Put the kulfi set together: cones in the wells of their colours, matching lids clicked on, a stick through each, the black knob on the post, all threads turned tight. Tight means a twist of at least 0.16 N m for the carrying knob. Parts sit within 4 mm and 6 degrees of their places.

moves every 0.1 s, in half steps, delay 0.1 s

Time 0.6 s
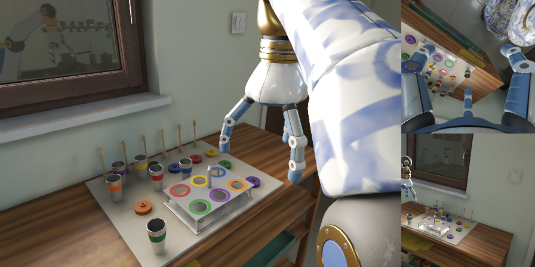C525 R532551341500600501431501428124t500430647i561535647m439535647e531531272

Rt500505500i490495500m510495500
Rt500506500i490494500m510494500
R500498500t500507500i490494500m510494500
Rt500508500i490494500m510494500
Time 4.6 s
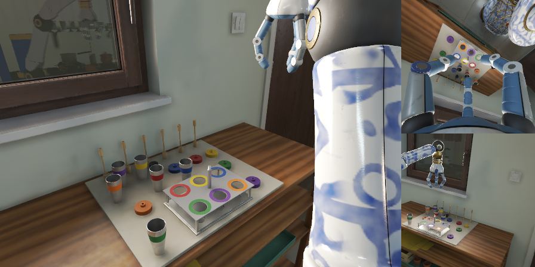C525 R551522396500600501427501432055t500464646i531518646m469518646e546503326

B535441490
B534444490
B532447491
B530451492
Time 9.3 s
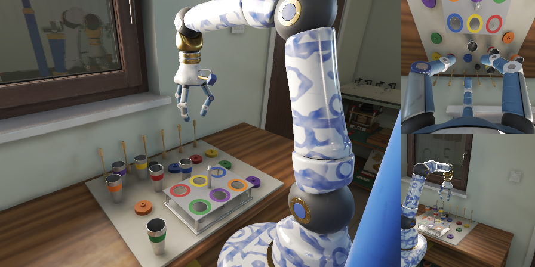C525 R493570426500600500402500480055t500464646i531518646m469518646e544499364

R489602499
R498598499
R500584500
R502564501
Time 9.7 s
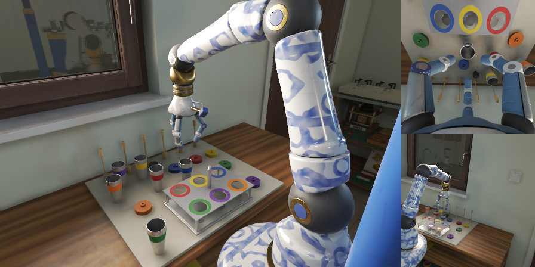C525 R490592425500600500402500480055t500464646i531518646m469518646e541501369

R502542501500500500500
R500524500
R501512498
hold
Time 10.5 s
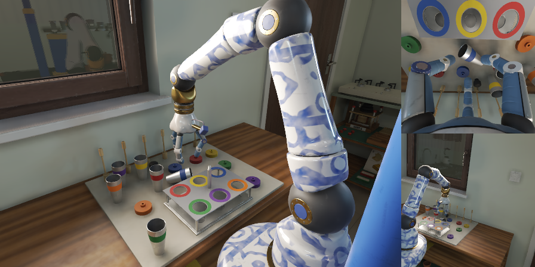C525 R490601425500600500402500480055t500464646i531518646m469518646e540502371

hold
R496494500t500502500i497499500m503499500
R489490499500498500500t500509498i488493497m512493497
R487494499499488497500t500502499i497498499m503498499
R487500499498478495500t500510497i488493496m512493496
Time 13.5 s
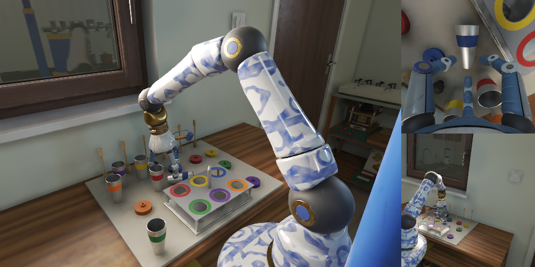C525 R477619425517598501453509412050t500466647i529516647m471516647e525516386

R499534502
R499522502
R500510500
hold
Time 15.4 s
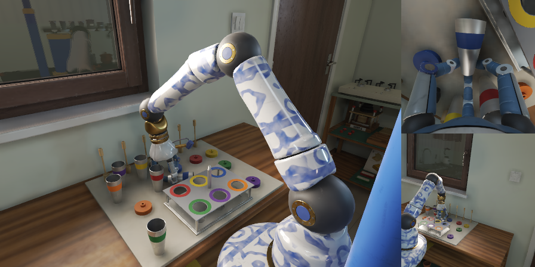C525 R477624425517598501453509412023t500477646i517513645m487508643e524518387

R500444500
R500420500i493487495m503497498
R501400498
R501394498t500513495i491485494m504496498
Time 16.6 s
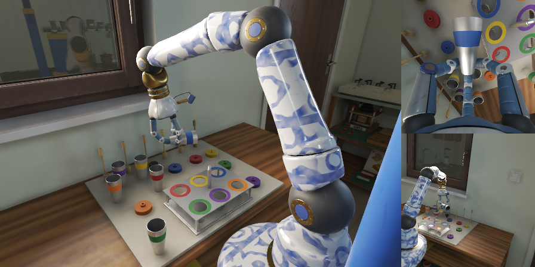C525 R481588425518598507484510402022t500477646i519511646m489506642e535506375

R513538498500472500500i487483491m504496497
R509564500501480498500
R504588500
R501600498500496500500t500515494m503496498
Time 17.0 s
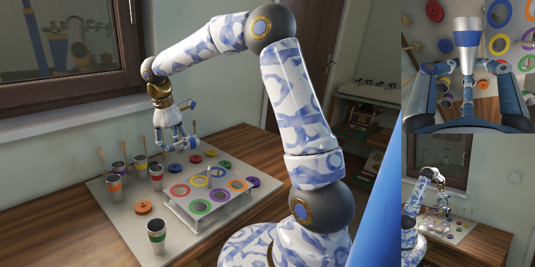C525 R483598425518598511503510401022t500476646i519511646m489506642e534507377

R500594500
R500582500
R500562500t500516493i488483491m502496499
R500544500
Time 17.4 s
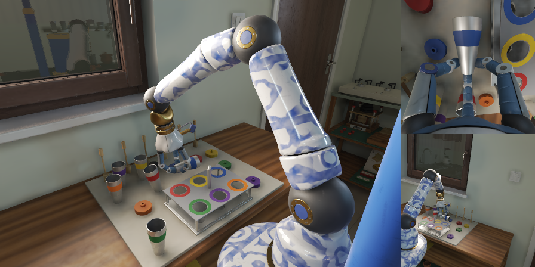C525 R483618425518598510504510401023t500476646i519510646m489506642e530512383

R502530501
R500518500t500512495i491487494m502498499
R500510500t500504498i497495498m501500499
Rt500499500i501500500m500501500
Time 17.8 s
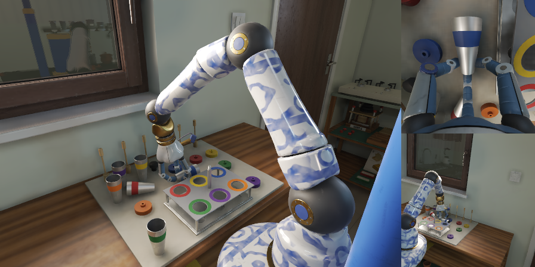C525 R483624425517598510504510401023t500476646i519510646m488505643e528514385

Rt500499500i501501500m499501500
Rt500499500i501501500m498501500
Rt500498500i502501500m497501500
Rt500494500i505502500m492504501
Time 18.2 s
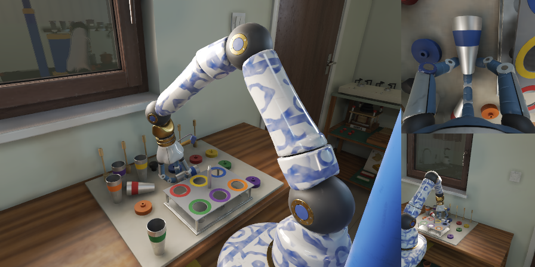C525 R483624425517598511504510401027t500473646i521512646m487507643e528514385

Rt500492500i508504500m487508503
Rt500495500m488508503
Rm491506502
Rm495504501
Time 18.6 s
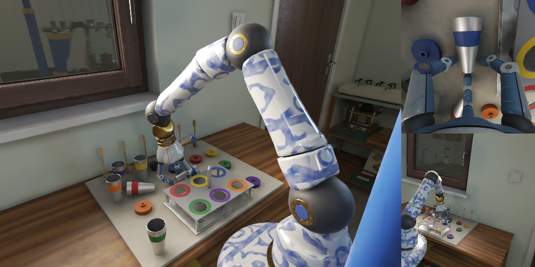C525 R483624425517598511504510401046t500466647i528516646m475514645e528514385

Rm497502501
hold
hold
R500486500
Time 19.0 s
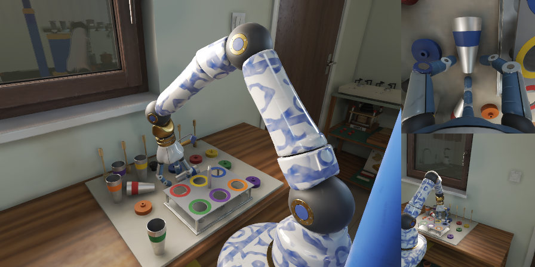C525 R483624425517598511504510401050t500466647i529516646m471516647e528514385

R500472500t500497500i503502500m497502500
R505448503t500494500i506504500m494504500
R512434507500502500500t500494500
R519446511497512501500
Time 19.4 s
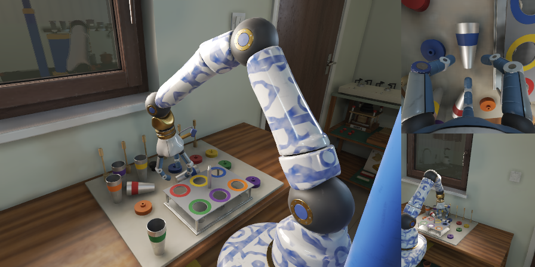C525 R484614426517598511503510401061t500462647i533519646m467519647e532510381

R522470514493524501500
R516488516492532502500
R514496512492534502500
R513496509490534501500
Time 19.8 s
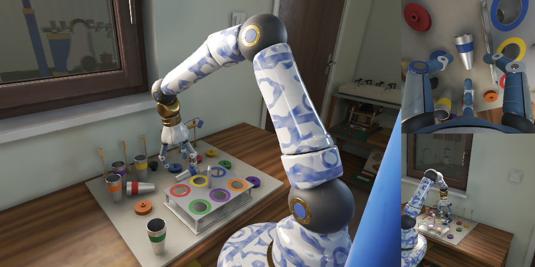C525 R488610428517599502482505402064t500460647i535520646m465520647e534510382

R515498510490536501500
R517498514490536501500
R517498514490536501500
R520500513492536502500
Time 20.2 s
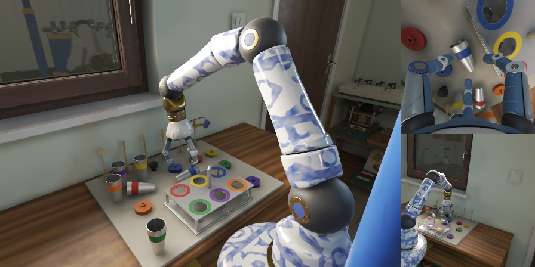C525 R491609431515598490457498410064t500460647i535520646m465520647e535512386

R522500514493536501500
R520500513490534501500
R519500515490534501500
R517500514492536502500
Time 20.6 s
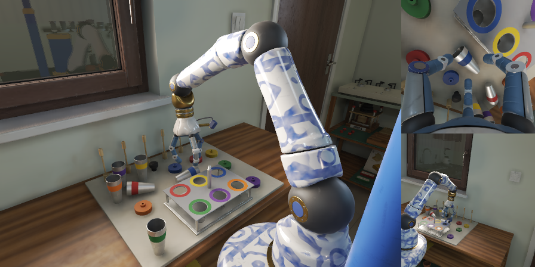C525 R496609433510598481435492425064t500460647i535520646m465520647e538513389

R517500511492536502500
R513500509492532502500
R513500509493530501500
R518506510495520502500
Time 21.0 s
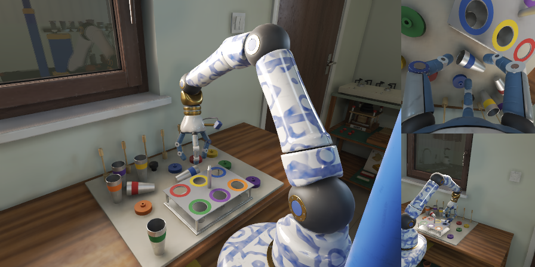C525 R498609435503596474418487444064t500460647i535520646m465520647e540514392

R520512513497510501500
R513516509
R505516503
R501510498500500500500
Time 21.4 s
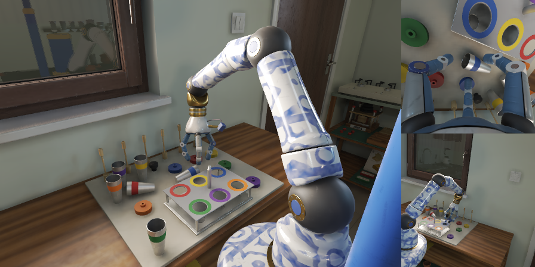C525 R501613437501596472416486448064t500460647i535520646m465520647e541516394

hold
R500500500
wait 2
R500510500
R502524501
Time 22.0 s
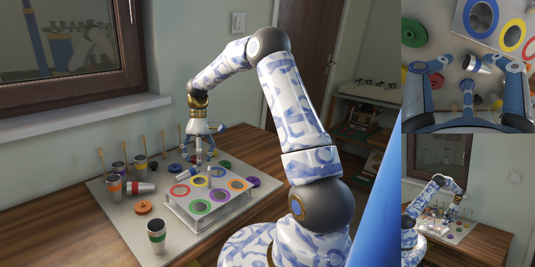C525 R501614437501596472416486448064t500460647i535520646m465520647e541516394

R502536501
R502540501
R500532500
R500520500
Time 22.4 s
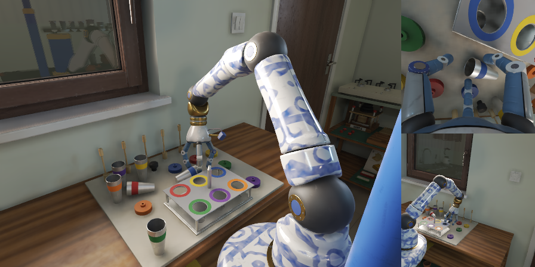C525 R502622437501596472416486448064t500460647i535520646m465520647e540519397

R501510498
hold
hold
Rt500503500i498499500m502498500
Rt500508500i493496500m507496500
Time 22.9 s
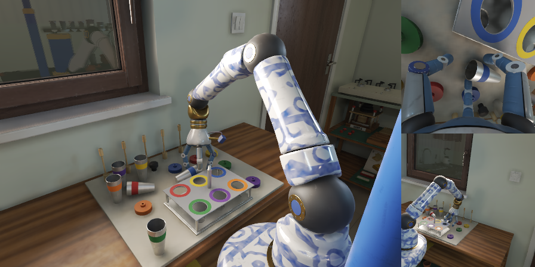C525 R502623437501596472416486448064t500460647i535520646m465520647e540519397

Rt500512500i490494500m510494500
Rt500504500i493496500m506496500
Rt500502499i497498499m503498499
Rt500501499i498499499m503499499
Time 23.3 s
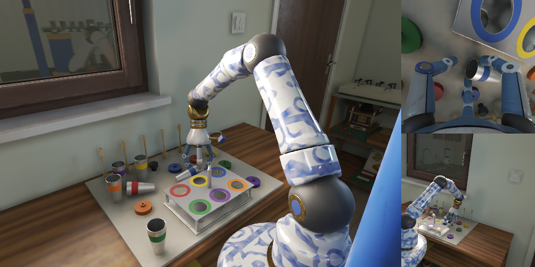C525 R502623437501596472416486448046t500469647i527516646m472515647e540519397

Rm503499499
Rt500502500
hold
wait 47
R496488498
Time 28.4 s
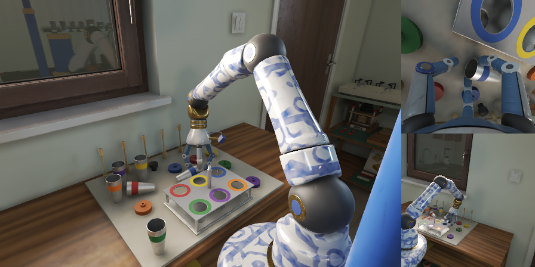C525 R502623437501596472416486448044t500471646i527515646m473515646e540519397

R493472496
R487458491i499500500
R480450487i499500500
R470450479
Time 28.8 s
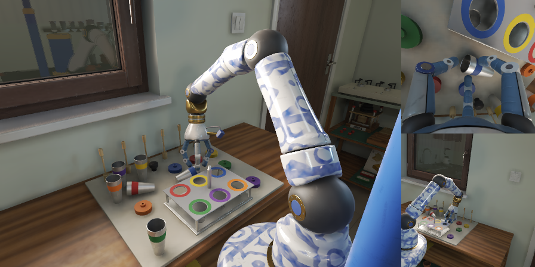C525 R499615435501596472416486448042t500471646i526515646m475514646e540516394

R465456476t500501501i498499501m501499501
R463462475t500501500i499500500m501499500
R464466478
R476474485
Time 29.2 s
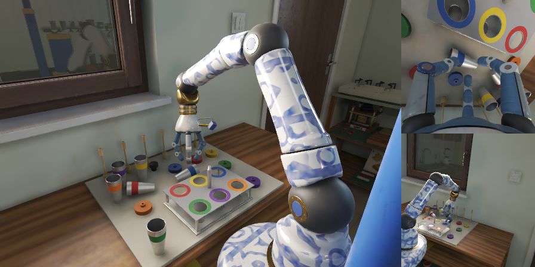C525 R491606430501596473415486448040t500472646i525515646m476514646e538513389

R492482493t500501500i499499500m502499500
R498490499
R499496502
Rt500499500i501500500m500501500
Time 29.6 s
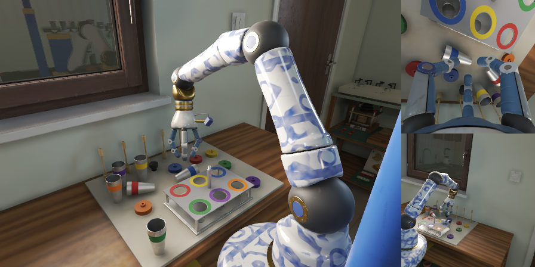C525 R490604430501596472416486448038t500473646i524514646m477513646e537513388

Rt500499501i500500501m499501501
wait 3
R500498500
Rt500498500i502501500m498501500
R505492503t500493500i506504500m493504500
R510488508500502500500t500488500i511506500m489506500
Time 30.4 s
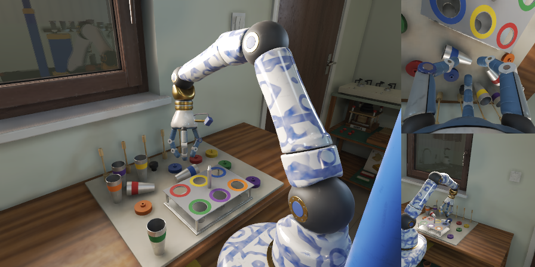C525 R490603430501596472416486448041t500471647i525514647m476514647e538513388

R511492509499512497500
R508498507500522496500
R504502505500530496500
R505502503499534493500
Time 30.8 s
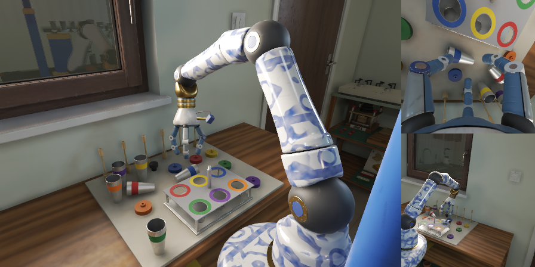C525 R492602431500596472410488458063t500460647i535520647m466520647e538512388

R505502503499536493500
R503500504499536493500
R504500505499536493500
R504502505498536495500
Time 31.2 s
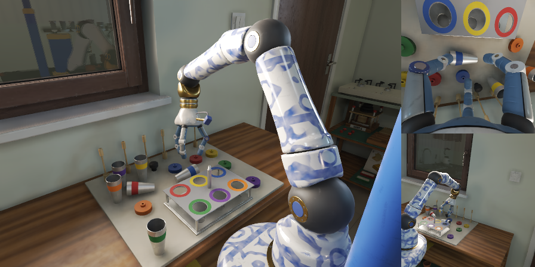C525 R493602432497596472402493484064t500460647i535520647m465520647e538512387

R505502503500536496500
R505500503501536494500
R505500503499536493500
R506502506499536493500
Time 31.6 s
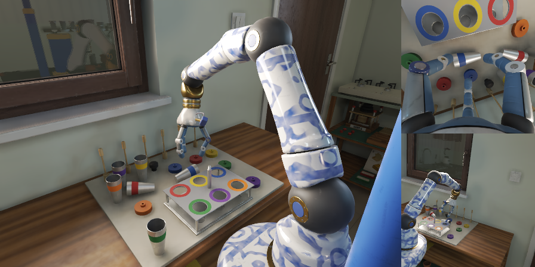C525 R494603433494596473401497511064t500460647i535520647m465520647e538511386

R506502506499536493500
R506502506499536493500
R507502504501536494500
R507502504501536494500
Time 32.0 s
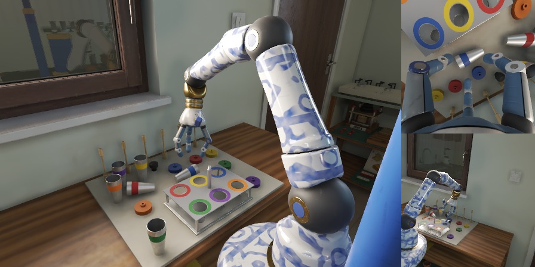C525 R495603434492596475408502538064t500460647i535520647m465520647e538510385

R506502506499536493500
R508504507499536493500
R506504506499536493500
R504502505500536496500
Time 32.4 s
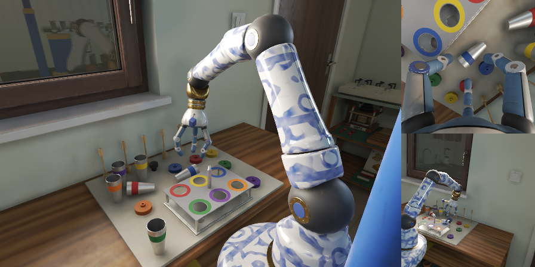C525 R496604435490597478422506562064t500460647i535520647m465520647e538509384

R504502505500536496500
R507502504499536493500
R507502504499536493500
R504502505499536493500
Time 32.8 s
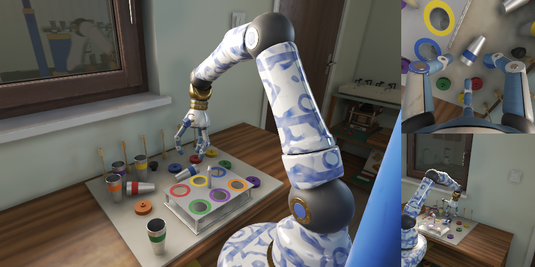C525 R497605436489597480442510581064t500460647i535520647m465520647e538509382

R505502503499536493500
R505504503499536493500
R505504503501538494500
R503502504501536494500
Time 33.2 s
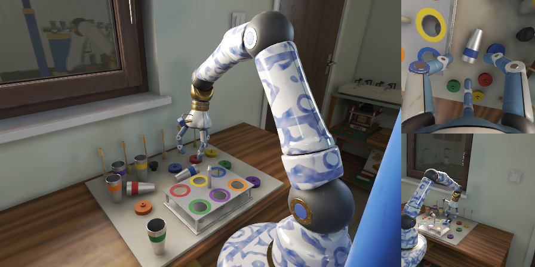C525 R499605437489598483466512593064t500460647i535520647m465520647e537508381

R504502505499534493500
R504506505498530495500
R506522506499518497500
R510536508501506498500
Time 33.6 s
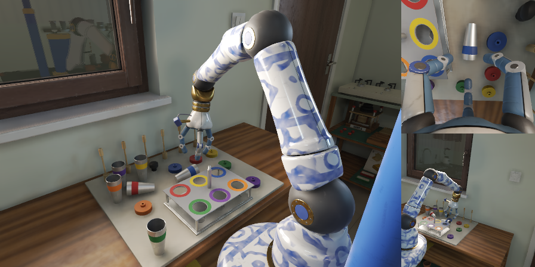C525 R499607438489598485490513599064t500460647i535520647m465520647e536508381

R508534507
R504522502
R500510500
hold
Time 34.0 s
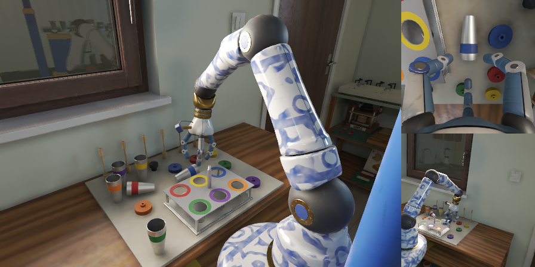C525 R501613439490598486491513599064t500460647i535520647m465520647e535510383

hold
hold
hold
R501510498
R503524499
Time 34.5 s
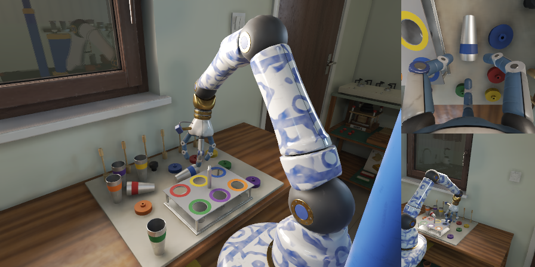C525 R501614439490598486491513599064t500460647i535520647m465520647e535510383

R503536499
R502540501
R502532501
R501520498t500504500i497499500m503498500
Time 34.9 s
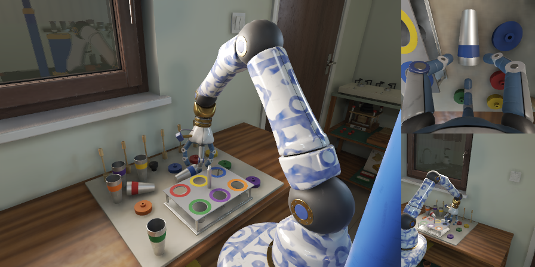C525 R501622439490598486491513599064t500460647i535520647m465520647e533513386

R501508498t500509500i492496500m508495500
R500502500t500512500i489494500m511494500
Rt500504499i496498499m504498499
Rt500504499i496497499m504498499
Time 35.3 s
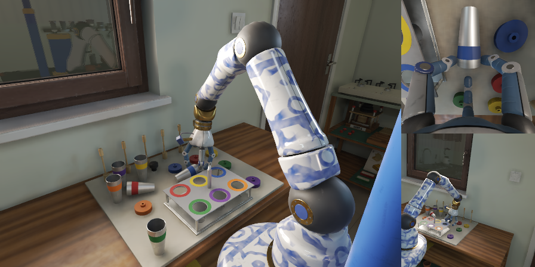C525 R501623439490598486491513599046t500469647i528517647m474515647e533513387

Rt500504499i496497499m504498499
hold
R500498500
R498488499i497497499m501499500
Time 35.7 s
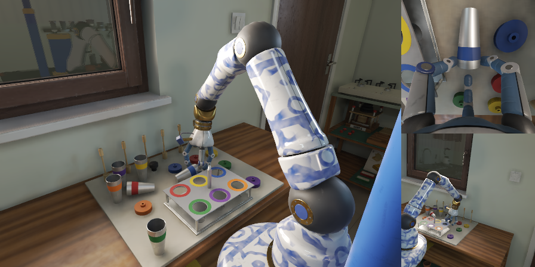C525 R501623439490598486491513599042t500470647i527517647m477513646e533513387

R494474494
R487458491t500502499
R479450484i498496499
R470450479m499500500
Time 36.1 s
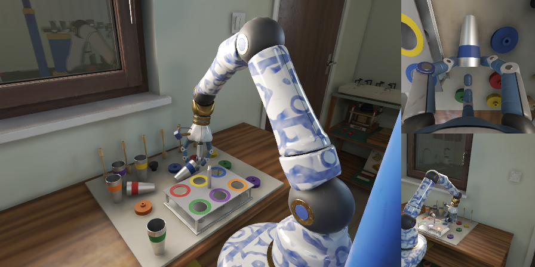C525 R498615437489599486491513599042t500470647i527517647m477513646e534510382

R466454474
R463462475
R465468476
R476474485
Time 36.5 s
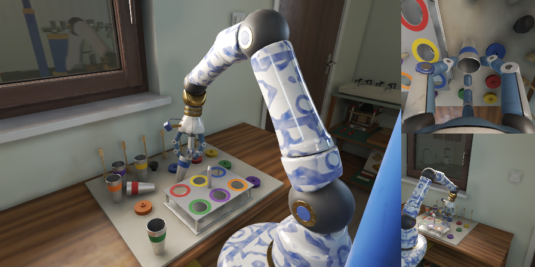C525 R491606432489599486491513599043t500470646i527516647m476513646e533507377

R490480492
R498488499
hold
hold
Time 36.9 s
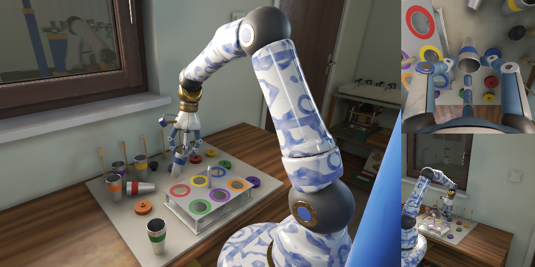C525 R489604431489598486491513599043t500470646i527516647m476513646e533507376

hold
hold
R503486499t500504499i496496498m502499499
R505470498i496495498
R522452494503500499500
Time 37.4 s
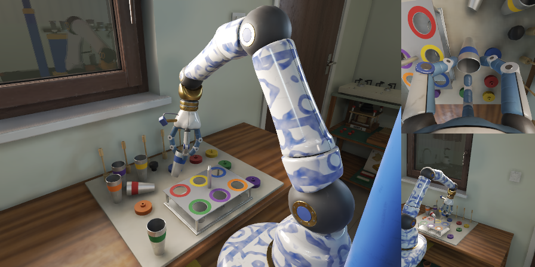C525 R490600431489598486491513599041t500470646i526516646m477512646e534506375

R539444487505500496500
R548450483513498484500
R552466481521496475500
R560474478525496471500
